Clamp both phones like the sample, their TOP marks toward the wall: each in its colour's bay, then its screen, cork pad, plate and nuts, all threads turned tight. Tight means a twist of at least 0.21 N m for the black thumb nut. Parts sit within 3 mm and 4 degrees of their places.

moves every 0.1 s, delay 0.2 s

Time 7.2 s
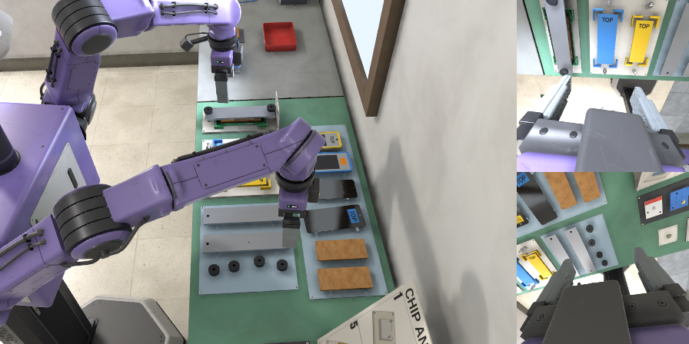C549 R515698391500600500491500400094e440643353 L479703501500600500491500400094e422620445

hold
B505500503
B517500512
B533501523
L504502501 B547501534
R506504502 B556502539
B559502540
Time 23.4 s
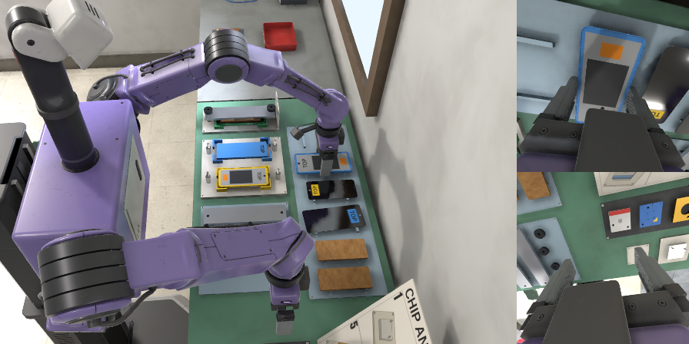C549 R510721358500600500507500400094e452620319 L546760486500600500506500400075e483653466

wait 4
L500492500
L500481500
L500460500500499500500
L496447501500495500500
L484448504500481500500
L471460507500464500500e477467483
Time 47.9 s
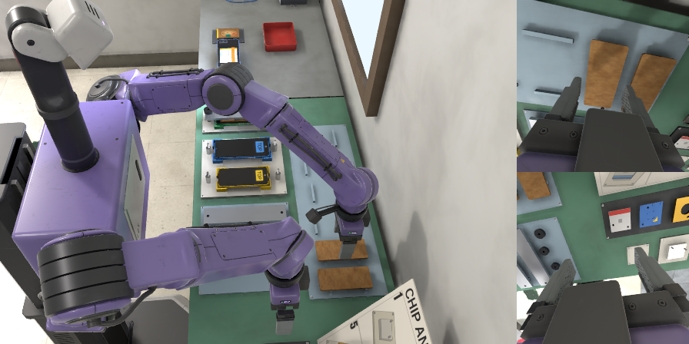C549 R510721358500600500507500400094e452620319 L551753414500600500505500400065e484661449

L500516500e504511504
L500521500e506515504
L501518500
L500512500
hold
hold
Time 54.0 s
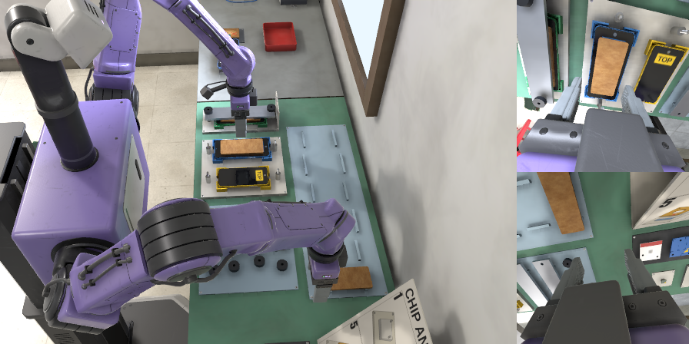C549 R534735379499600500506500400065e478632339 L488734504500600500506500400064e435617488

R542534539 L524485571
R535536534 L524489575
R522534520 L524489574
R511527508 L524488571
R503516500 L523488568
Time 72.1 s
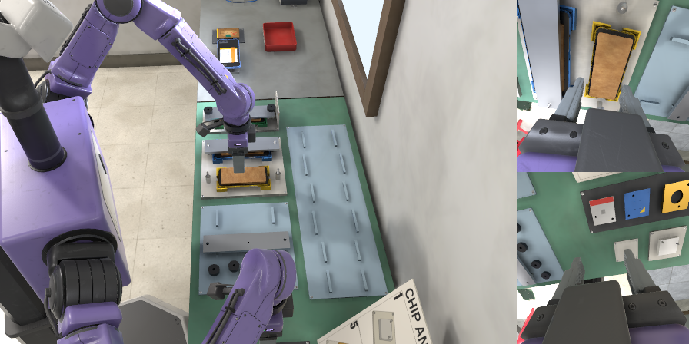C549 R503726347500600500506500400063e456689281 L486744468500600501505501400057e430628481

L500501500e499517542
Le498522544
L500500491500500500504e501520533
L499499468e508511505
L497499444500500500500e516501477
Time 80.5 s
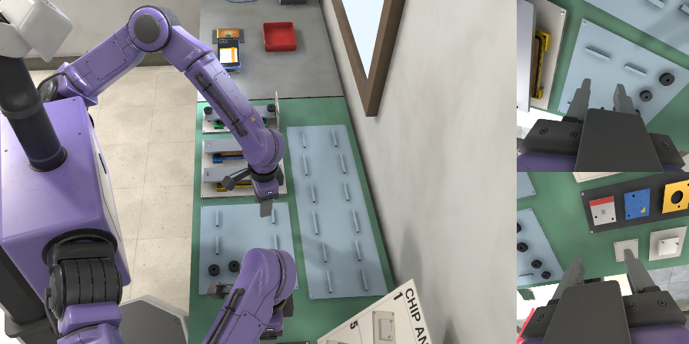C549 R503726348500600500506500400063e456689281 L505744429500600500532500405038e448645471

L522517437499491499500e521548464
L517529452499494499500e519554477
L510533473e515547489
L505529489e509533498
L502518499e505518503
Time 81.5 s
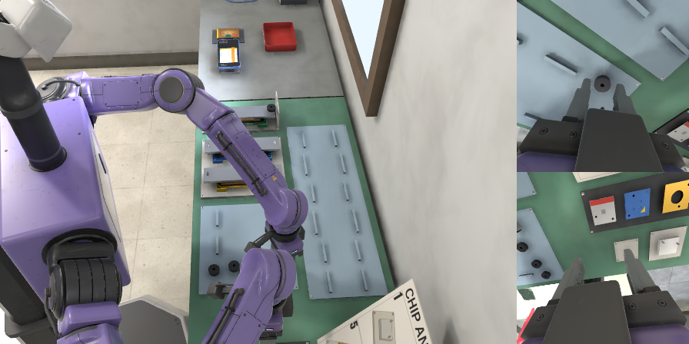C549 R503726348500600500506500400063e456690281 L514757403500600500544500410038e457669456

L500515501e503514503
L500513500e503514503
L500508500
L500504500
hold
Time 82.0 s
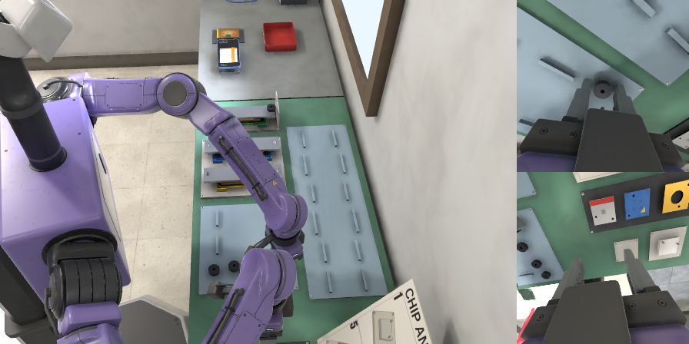C549 R503726348500600500506500400063e456690281 L514761403500600500544500410038e458673457

L500500500500501500479
hold
hold
hold
hold
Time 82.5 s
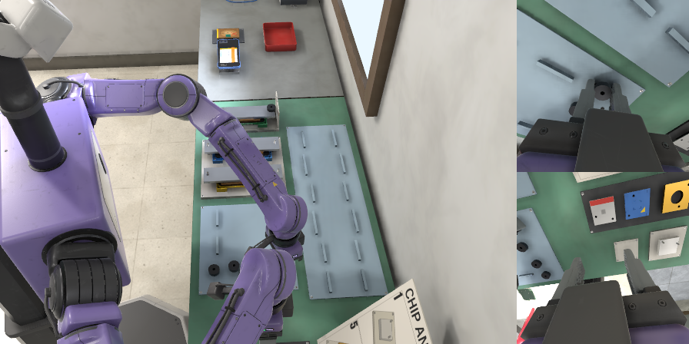C549 R503726348500600500506500400063e456690281 L514762403500600500543500410026e458673457

hold
L500491501
L500480501
L500461505500499500500
L499450513500497500500e495469516
L499455534500488500500e492465531
L499471556500478501500e490469543
L499487574500465501500e488472548
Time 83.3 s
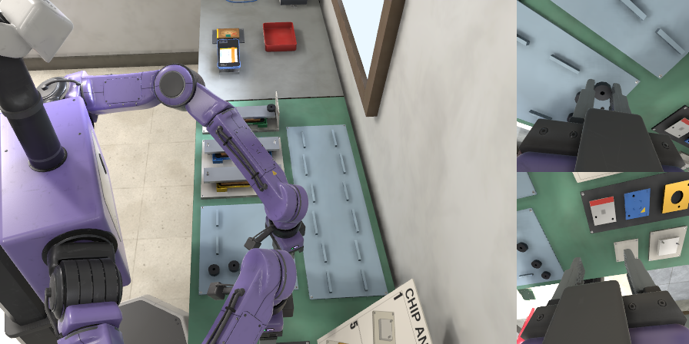C549 R503726347500600500506500400063e456690281 L514749406501600500545500411026e456663462

L499496580500455501500e485475546
L499500581500449501500e482476542
L498500581500448501500e482479537
L498500580500448500500e482482533
L498500580501448500500e481485530
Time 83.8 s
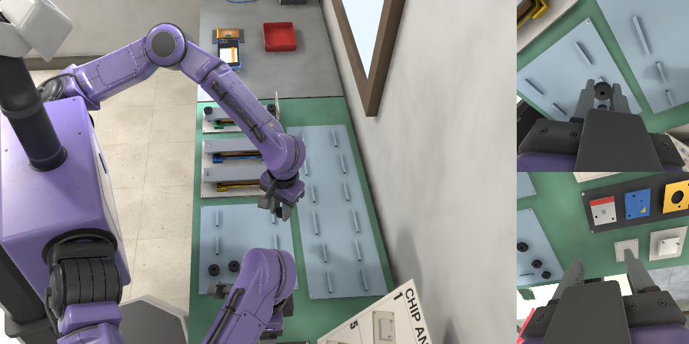C549 R503726348500600500506500400063e456689281 L513744437500600499587500450026e450652481

L499500580501447500500e482488526
L499500580501448501500e484491524
L499499580500450500500e485493522
L499500578500454500500e487498522
L499501575500465500500e489503522
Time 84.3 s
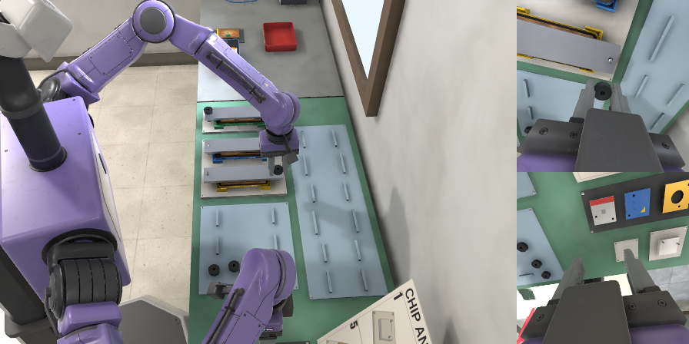C549 R503726348500600500506500400063e456689281 L512744471500600500596500527026e442647493

L499505566501476500500e493509521
L499511547501488500500e497510515
L499515526e501511509
L500512509
hold
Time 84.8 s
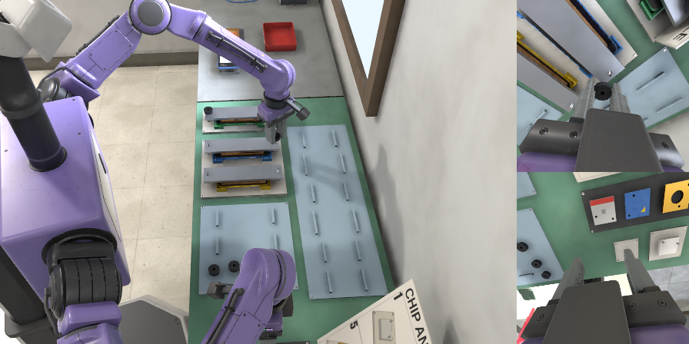C549 R503726348500600500506500400063e456690281 L512746499500600500576500565026e439650501

hold
hold
hold
L500501500
L500503500
L500504500
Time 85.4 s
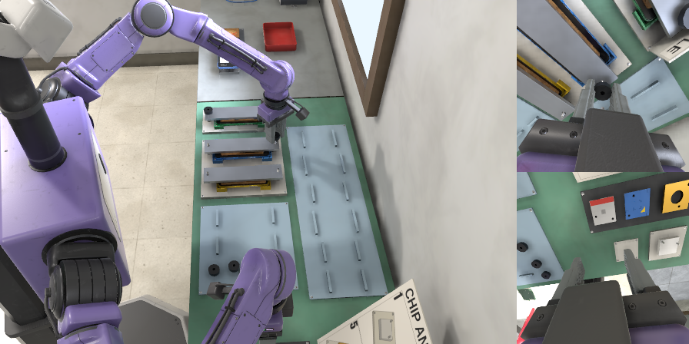C549 R503726348500600500506500400063e456690281 L512748501500600500576500565026e439651502

L500506500
L499506500
L499507500
L499505500
L500503500
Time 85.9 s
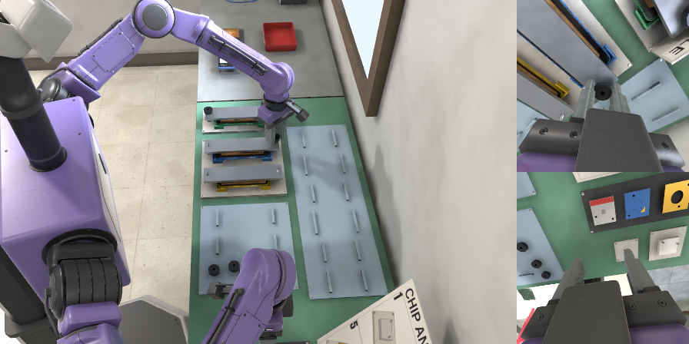C549 R503726348500600500506500400063e456690281 L512750501500600500576500565026e440652501

hold
hold
L500500500500517500500
L500500500500536500500
L500501500500556500500e495512517
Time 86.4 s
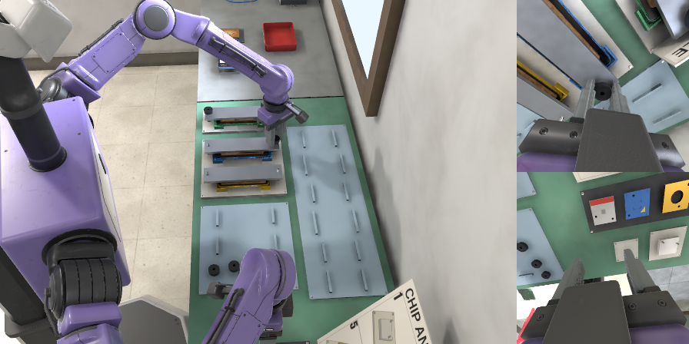C549 R503726348500600500506500400063e456690281 L512751501500600500577500564026e440652502

L500501500500566501500
L500501500500571501500e493518521
L500501500500573501500
L500501500499573500500
L499501500499573501500e494518515
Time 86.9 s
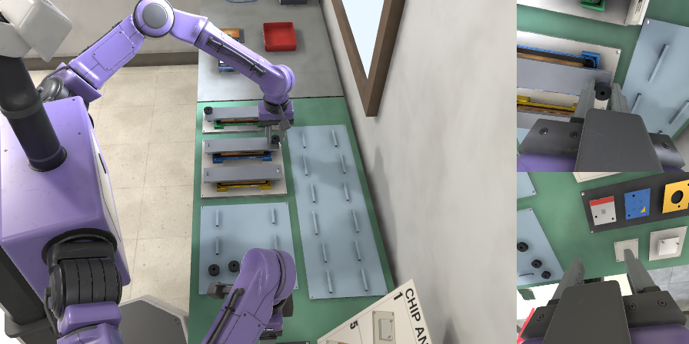C549 R503726348500600500506500400063e456689281 L512751501500600501598500483026e438658509

L499501500500574500500
L499501500500574500500e494519514
L499501500500574500500
L499501500500573500500e496519511
L499501500500573500500
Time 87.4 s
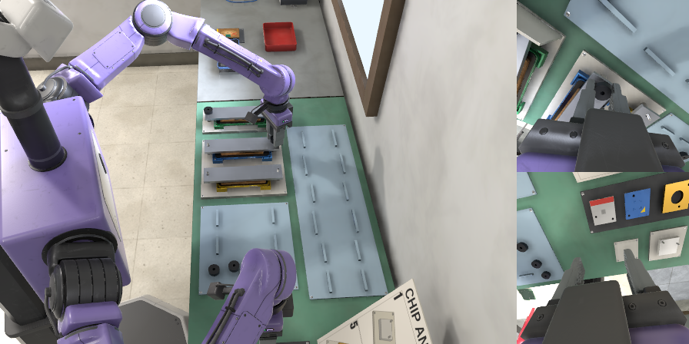C549 R503726348500600500506500400063e456689281 L512752501500600500528500404026e435665515

L499501500500574500500e496518509
L499500500500574500500
L500500500500574500500e498517506
L500500500500574500500
L500500500500574500500
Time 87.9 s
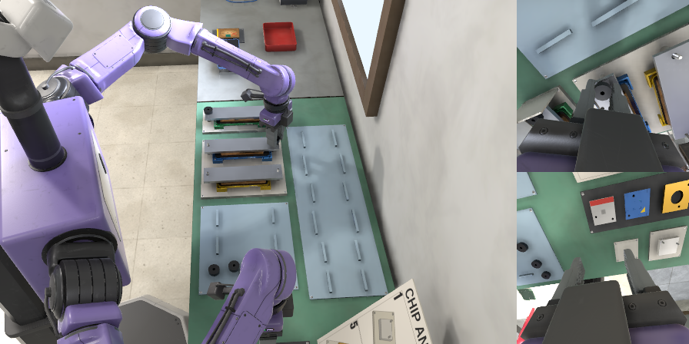C549 R503726348500600500506500400063e456689281 L512752500500600500427500432026e433672519

L500500500500573500500e496515505
L500500501500573500500
L500500501500573500500
L500500501500574499500e497515504
L500500500500574499500
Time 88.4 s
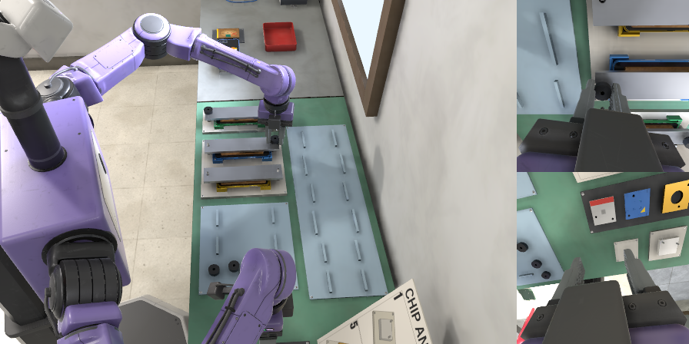C549 R503726348500600500506500400063e456689281 L512752500500600500406500534026e432678520

L500500500500573499500
L500500500500566500500e498511502
L500500500500556500500
L500500500500536500500
L500500500500518499500
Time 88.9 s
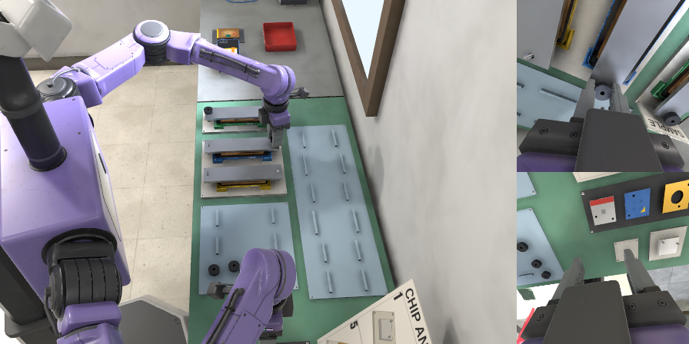C549 R503726348500600500506500400063e456690281 L512752501500600500485500599026e431684521

hold
L500500500500501500500
hold
hold
L500500500500500500512
hold
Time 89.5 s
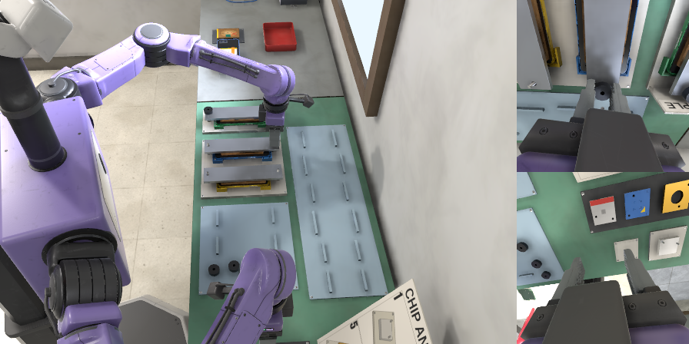C549 R503726348500600500506500400063e456690281 L512752501500600500508500600025e431684521

hold
hold
L500500500500497500500
L500500500500483500500
L500500500500465500500
L500500500500447500500e501492499
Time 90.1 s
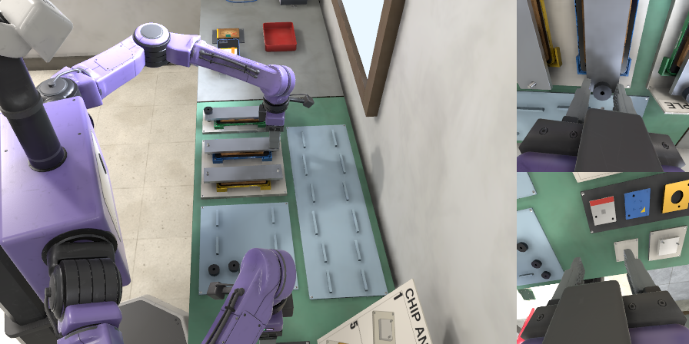C549 R503726348500600500506500400063e456690281 L512752501500600500506500600038e431684521

L500500500500435500500
L500500500500429500500e502490498
L500500500500427500500
L500500500500427500500e501490498
L500500500500427500500
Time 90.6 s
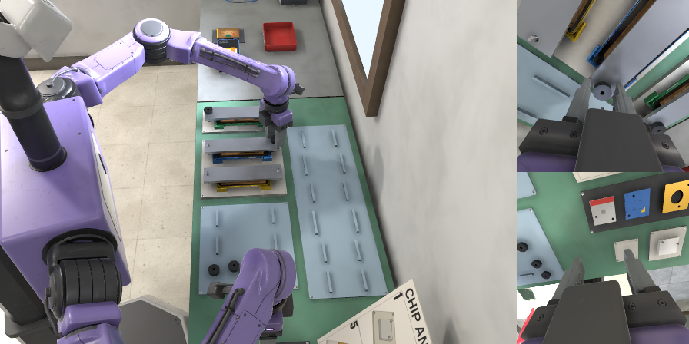C549 R503726348500600500506500400063e456689281 L512752501500600500429500571038e432679521

L499499500500427500500
L500499500500427500500e504486495
L500499500500427500500
L500500500500427500500
L500500500500426500500e503486494
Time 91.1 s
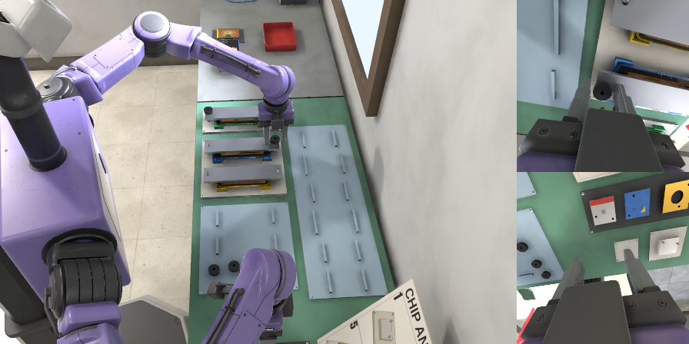C549 R503726348500600500506500400063e456690281 L512752501500600500405500469038e433673519

L500500500500427500500
L500500500499427500500
L500500501500427500500e504486492
L500500500500427500500
L499500500500427500500
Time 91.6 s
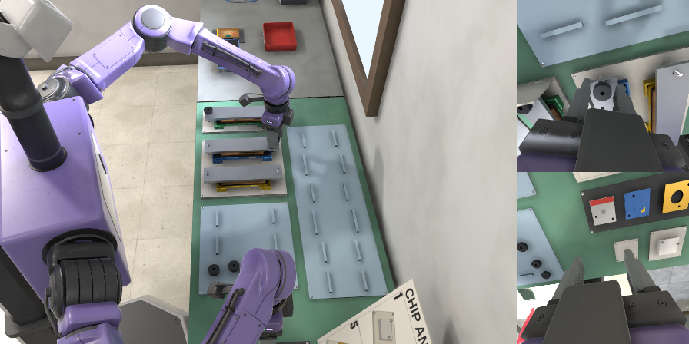C549 R503726348500600500506500400063e456689281 L512752501500600500485500401038e435667516

L499499500500427500500e505484489
L499499500500426500500
L500499500500426500500
L500500500500427500500e506484485
L500500500500427500500
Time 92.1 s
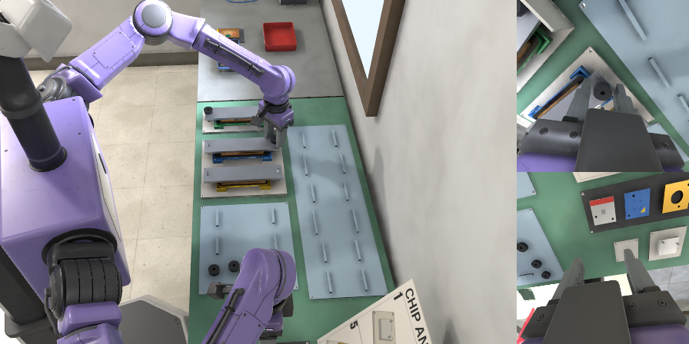C549 R503726348500600500506500400063e456689281 L511752501500600500582500442038e437660510

L500500500500428500500e505486484
L500500500500434500500
L500499500500444500500
L500499500500463500500
L500500500500480499480
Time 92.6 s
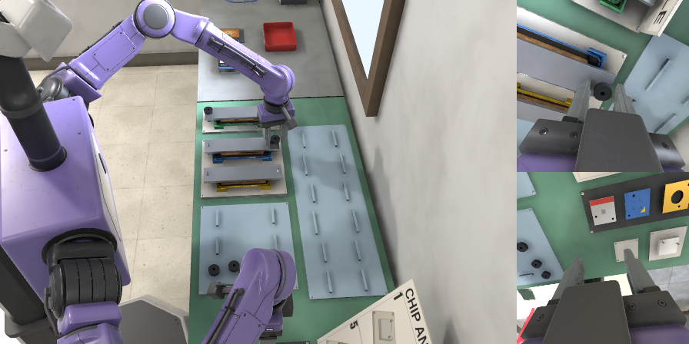C549 R503726348500600500506500400063e456689281 L511752501499600500590501543038e440653503

L500500500500493500500
L500500500500498500500
hold
L500500500500503500500e498502504
L500500500500517500500e497505508
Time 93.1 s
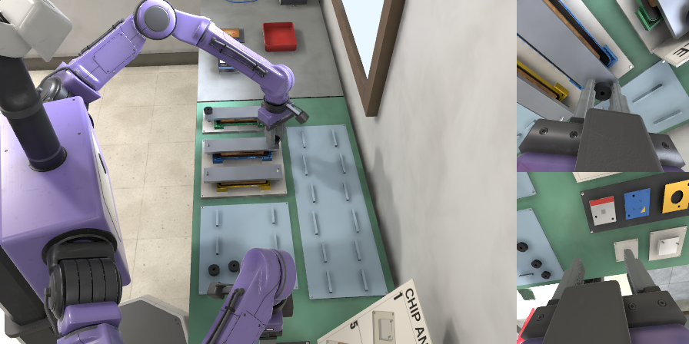C549 R503726348500600500506500400063e456689281 L512752501500600500576500565026e441652501

L500500500500535500500
L500500500500554500500
L500500500500566500500e493514518
L500500500500571500500
L500500500500573500500e493519520
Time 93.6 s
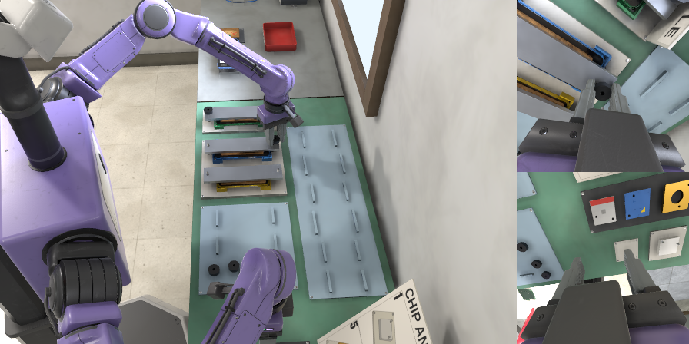C549 R503726348500600500506500400063e456690281 L512752501500600500597500526026e439655506

L500500500500573500500
L500500500500574500500
L499500500500574500500e495516513
L499500500500574500500
L499500500500573500500e496519512
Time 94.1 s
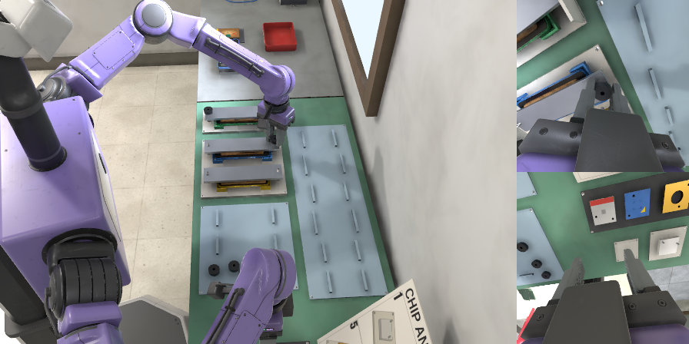C549 R503726348500600500506500400063e456689281 L512752501500600500567500426026e436662513

L499500500500573500500
L499500500500573500500e497518509
L499500500500574500500
L500500500500574500500e497517507
L500500500500574500500
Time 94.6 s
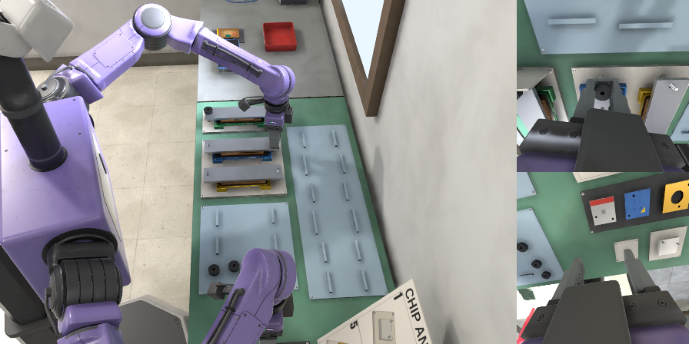C549 R503726348500600500506500400063e456690281 L512752501500600500464500407026e434670518

L500500500500574500500e496516506
L500500500500574500500
L500500500500573500500e498515504
L500500500500573500500
L500500501500573500500e496514504
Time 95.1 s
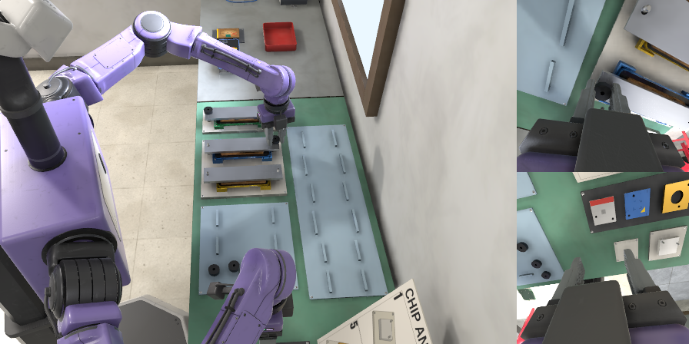C549 R503726348500600500506500400063e456689281 L512752500500600500400500491026e433676520

L500500501500574499500
L500500500500574499500e496514504
L500500500500573499500
L500500500500566500500
Re500500500 L500500500500556500500e499510501
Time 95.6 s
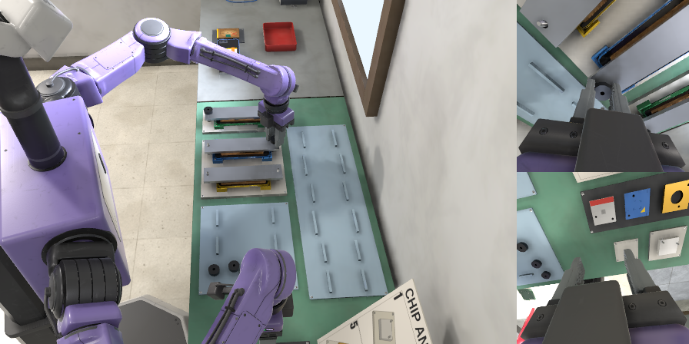C549 R503726347500600500506500400063e456690281 L512752501500600500448500585026e432682521

L500500500500537500500
hold
hold
hold
hold
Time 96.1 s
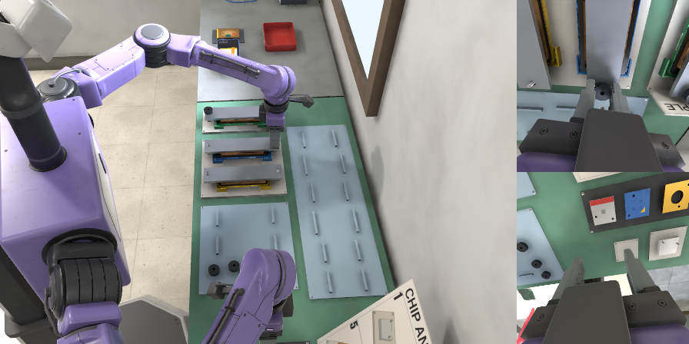C549 R503726348500600500506500400063e456689281 L512752501500600500508500600026e431685521

L500500500500500500512
hold
hold
hold
L500500500500491500500
L500500500500474500500
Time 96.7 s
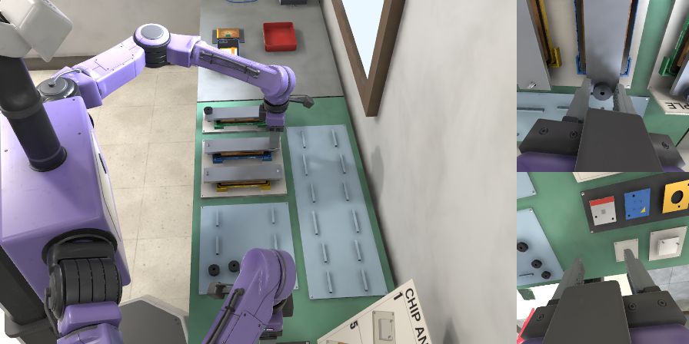C549 R503726348500600500506500400063e456689281 L512752501500600500509500600038e431685521

L500500500500455500500e501492499
L500499500500440500500
L500500500500432500500e500490499
L500500500500428500500
L500500500500427500500e501489498
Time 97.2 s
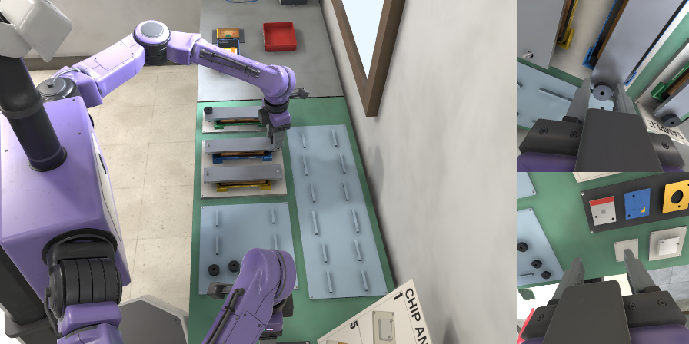C549 R503726348500600500506500400063e456690281 L512752501500600500447500585038e432681521

L500499500500427500500
L500500500500427500500e502488497
L499500500500426500500
L500500500500426500500e502487496
L500500500500426500500
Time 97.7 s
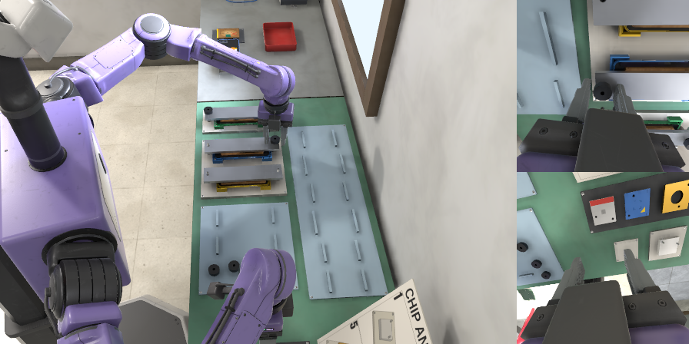C549 R503726348500600500506500400063e456689281 L512752501500600500400500491038e433676520

L500500500500427500500e503488495
L500499500500427500500
L499499500500427500500
L500499500499427500500e504484492
L500500500499427500500
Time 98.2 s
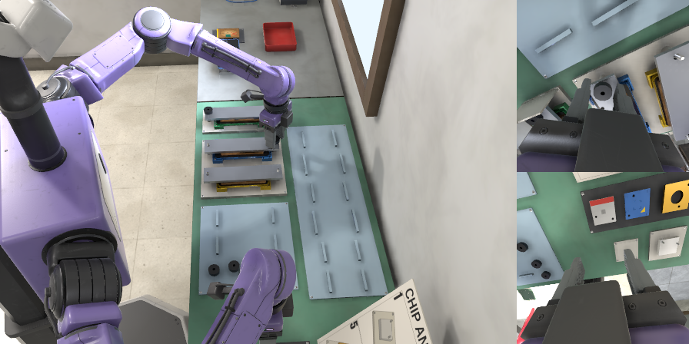C549 R503726348500600500506500400063e456689281 L512752501500600500464501407038e434669517

L500500500500427500500e505487491
L500500500500427500500
L500500500500427500500
L500499500500427500500e505484487
L500499500500427500500
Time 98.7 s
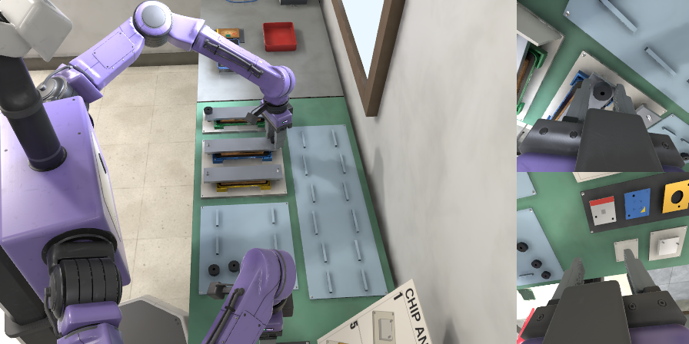C549 R503726348500600500506500400063e456689281 L512752501500600500567500425038e436662513

L500499500500427500500
L499500500500426500500e505484484
L500500500500430500500
L500500500500438500500
L500500501500453500500
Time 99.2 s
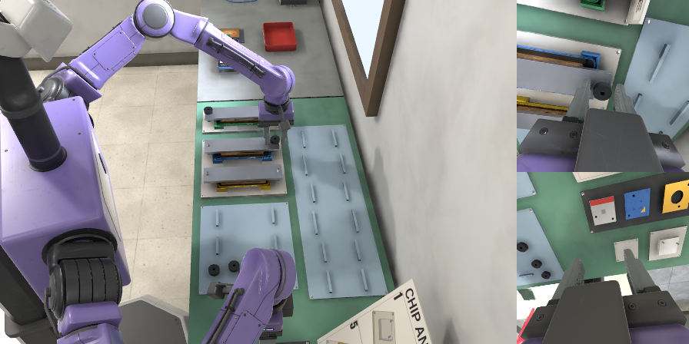C549 R503726348500600500506500400063e456689281 L511752500500600500597500526038e439655506

L500499501500472500500
L500500500500487500480
hold
L500500500
hold
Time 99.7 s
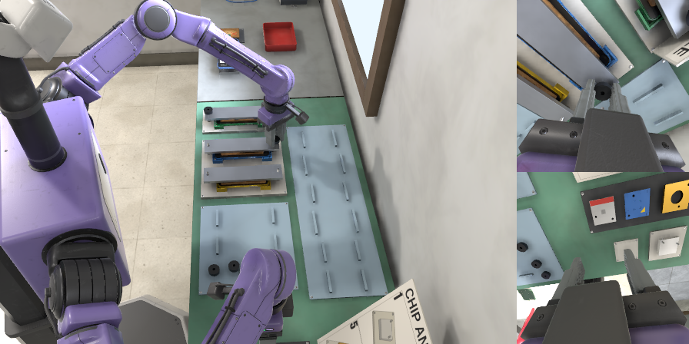C549 R503726348500600500506500400063e456689281 L512752501500600500576500565026e441653502

L500500500500510500500e497503506
L500500500500526500500
L500500500500545500500
L500500500500560500500e493513518
L500500500500569500500
L500500500499573500500
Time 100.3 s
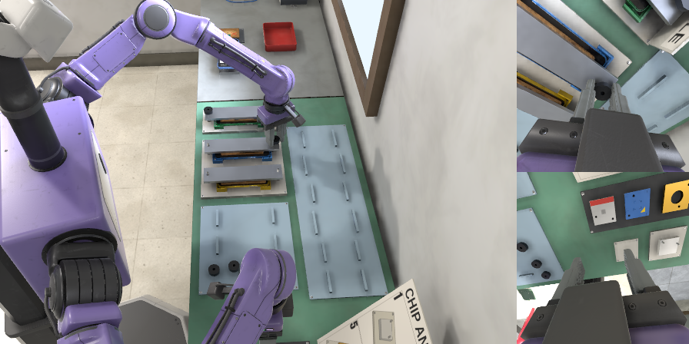C549 R503726348500600500506500400063e456690281 L512752501500600500594500535026e439655506

L500500500499573500500e493517517
L500500500499573500500
L500500500500573500500e494519515
L500500500500574500500
L500500500500574500500
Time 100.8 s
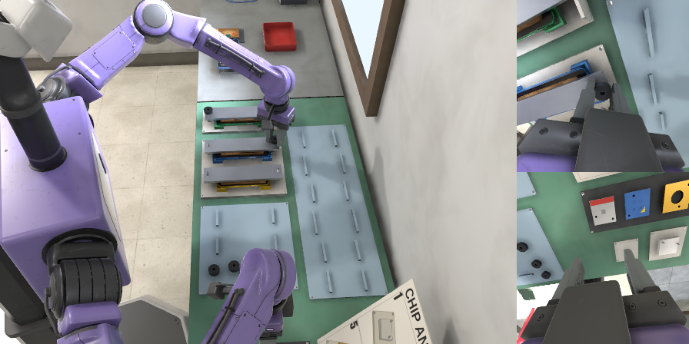C549 R503726348500600500506500400063e456690281 L512752501500600500575500434026e436662513

L500500500500574500500e494517511
L500500500500574500500
L500500500500573500490
L500500500500573500500e495516508
L500500500500573500500
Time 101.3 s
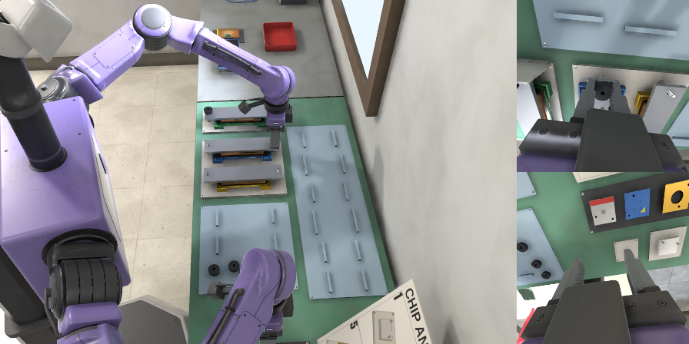C549 R503726348500600500506500400063e456690281 L512752501500600500474500404026e434669517

L500500500500574500500
L500500500500574500500e497514505
L500500500500574500500
L500500500500574500500e496516505
L500500500500574500500
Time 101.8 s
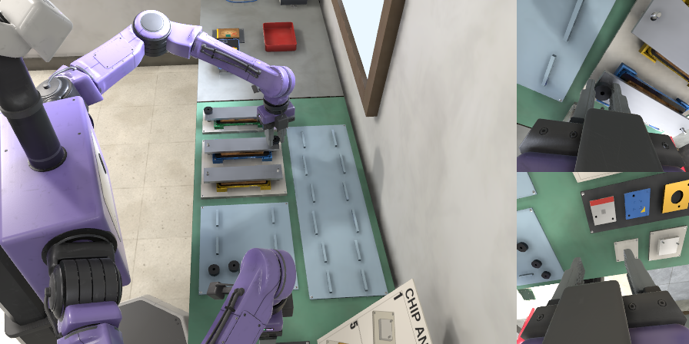C549 R503726348500600500506500400063e456689281 L512752501500600500402500480025e433676520

L500500500500574500500
L500500500500573500500e497514503
L500500500500573500500
L500500500500570500500
L500500500500563500500e499510502
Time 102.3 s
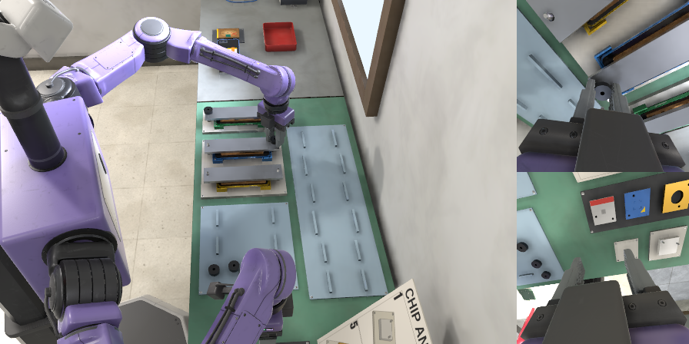C549 R503726348500600500506500400063e456690281 L512752501500600500439500579025e432682521

L500500500500547500500
L500500500500527500500
hold
hold
hold
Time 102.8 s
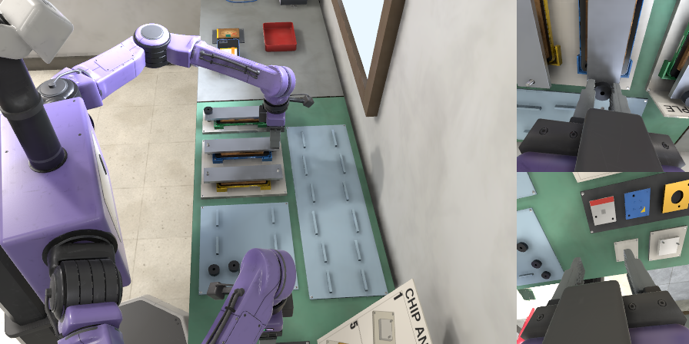C549 R503726348500600500506500400063e456690281 L512752501500600500508500600025e431685521

L500500500500500500512
hold
hold
hold
L500500500500497500500
